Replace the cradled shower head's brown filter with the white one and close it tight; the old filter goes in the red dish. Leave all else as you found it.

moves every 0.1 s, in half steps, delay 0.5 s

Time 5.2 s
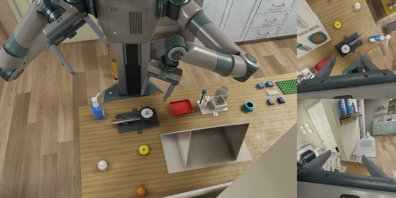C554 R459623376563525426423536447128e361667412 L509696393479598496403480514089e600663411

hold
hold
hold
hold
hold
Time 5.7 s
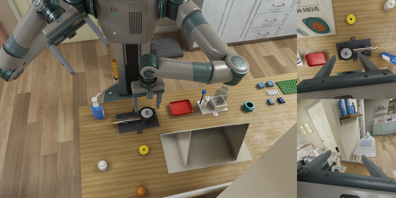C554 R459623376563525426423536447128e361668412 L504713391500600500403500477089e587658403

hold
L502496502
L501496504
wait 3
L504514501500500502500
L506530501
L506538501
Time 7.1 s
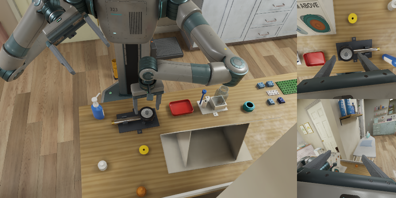C554 R459623376563525426423536447128e361668412 L504716391500600500403500475089e587660403

L502514502
L500508502
hold
hold
hold
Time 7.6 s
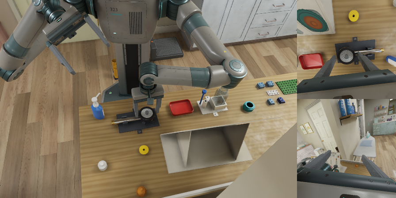C554 R459623376563525426423536447128e361668412 L504723391500600500403500475089e588664404

L500498502500500500460
L500498502500500500460
L502498502500500500460
L502498502500500500490
L502498502500500500490
L500498502500500500490
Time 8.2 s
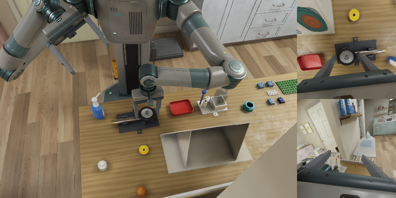C554 R459623376563525426423536447128e361668412 L504725391500600500403500475089e588665404

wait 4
R493514493504504503500 L502498500500458500500
R482534483509510507500 L502498500500418500500
R468564471518518515500 L502498500500382500500
R459586463523524520460 L500498502500368500500e498512502
R453606464527528522460 L500498502500362500500
R448616468529530523460 L500498502500368500500
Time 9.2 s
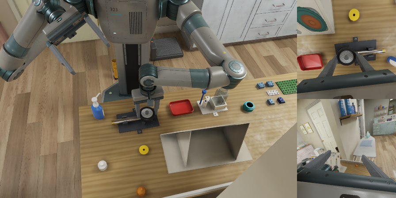C554 R459623376563525426423536447128e361668412 L504725391500600500403500474073e588665404

R447622476529532523460 L500498502500402500500
R447624479529532525460e484504512 L500498502500442500511
R448628486527532524481e471486518
R447630490527532524500e464468521 L502498502500498500500
R444630493527534524500e465470517 L502498502500542500500
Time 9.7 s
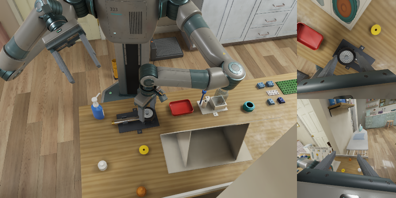C554 R452637370550540423414534462075e359668413 L504724391500600500448500414073e587667405

R444630497527534524500e474466512 L502498502500588500500
R443630499527534524500e485468506 L502498502500624500500
R444628497527534524500e486460502 L502498502500642500500
R446620496525532524500e497466495 L500498502500648500500
R449610492523530522500e501468492 L500498502500650500500
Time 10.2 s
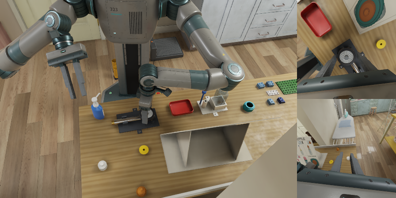C554 R442662366526560424404524486029e355668416 L504724391500600500478500402084e587669405

R459588492518524517500e507476491 L500498502500652500500
R469566493514518514500e507488491 L500500502500652500500
R480540497e507496495 L500498502500652502500
R490520500505506505500e507498495 L500498502500652502500
L502500502500652500500
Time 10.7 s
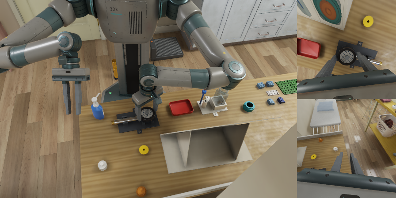C554 R432687364499574433401509511029e352661417 L504724391500600500414500449084e588666404

L502500502500652500500
L502498502500650500500
L500498502500650500500e500486498
L500498502500652500500
L500498502500652500500
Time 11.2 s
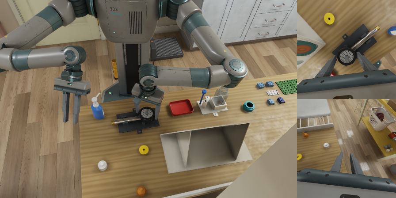C554 R427698363487579439402500522029e353658416 L504724391500600500411500545084e588663404

L500498502500652500500
L500498502500652500500e500484498
L502498502500652500500
L502498502500644500500
L502498502500606500500
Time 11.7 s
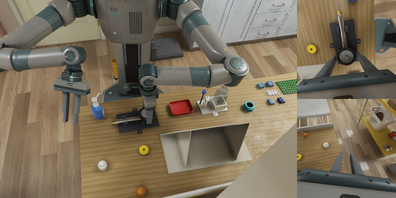C554 R427698363487579440402500522029e353658416 L504725391500600500490500600084e588660404

L500500502500562500500
hold
L500500502500510500460
L500498502500502500460
L502498502500500500460
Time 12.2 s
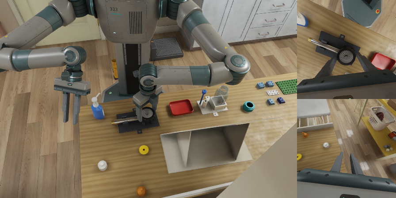C554 R427698363487579440402500522029e353658416 L504724391500600500578500563084e588658403

L502498502500500500490
L502498502500500500490
L502498502500500500490
hold
hold
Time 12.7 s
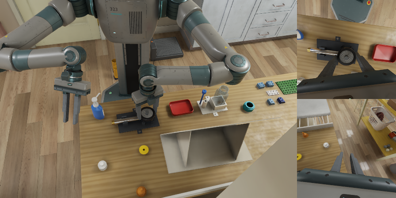C554 R426698363487579440402500522029e353658416 L504725391500600500588500547073e588657403

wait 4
R502496502
hold
hold
L502498502500456500500
L502498502500410500500
L502498502500372500500
L502498502500356500500e498508500
R501498504 L502498502500352500500
L502498502500350500500
L502498502500350500500
L502498502500350500500
L502498502500350500500
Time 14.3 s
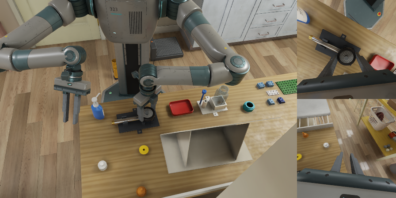C554 R427698363487579440402500522029e353658416 L504725391500600500560500580073e588658403

L502498502500348500500
L502498502500348500500
L502498502500348500500e500512502
L502498502500348500500
L502498502500350500500
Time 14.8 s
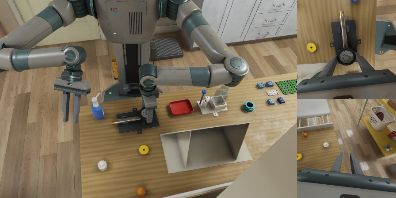C554 R427698363487579440402500522029e353658416 L504725391500600500466500594073e588660404

R502498502 L502498502500350500500
L502498502500350500500
L502498502500348500500
L502498502500348500500
L502498502500348500500e498514502
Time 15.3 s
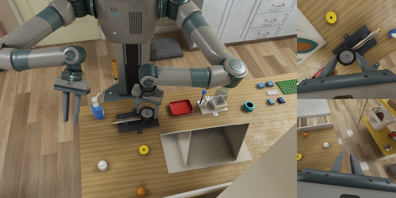C554 R427697363487579440402500522029e353658416 L504724391500600500402500521073e588663404

L502498502500356500500
L502498502500394500500
L502498502500436500511
hold
hold
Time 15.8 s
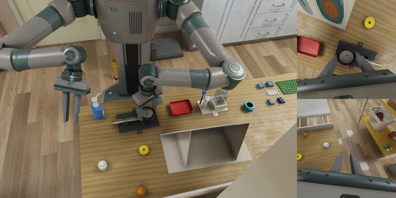C554 R427698363487579440402500522029e353658416 L504724391500600500423500437073e588667404

L500498502
L500498502500508500500
L500498502500546500500
L500498502500590500500
L500498502500624500500
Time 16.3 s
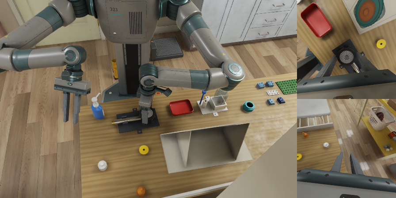C554 R427697363487579440402500522029e353658416 L505724391500600500479500402084e587668405

L500498502500642500500
L500498500500648500500e503478496
L500498500500650502500
L500498500500652502500
L500500502500652500500
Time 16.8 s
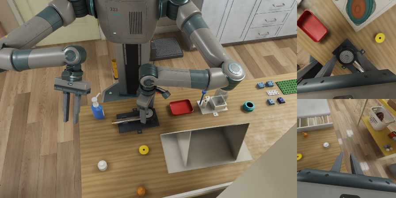C554 R427697363487579440402500522029e353658416 L504724391500600500455500411084e587668405

L500498502498652500500
L500498502500652500500
L500498502500652500500
L502498502500652500500e500482498
L500498502500652500500
